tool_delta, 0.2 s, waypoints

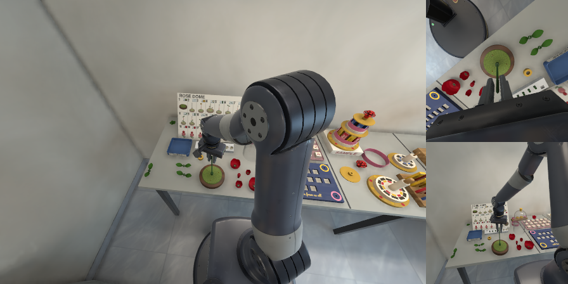R -4 596 385, 0 100 0, -91 0 42, 15. Base. Head 6 50. Camera 779, 0 77 64, 100 0 0

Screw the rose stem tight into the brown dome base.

R500500500500500501485 B500500500
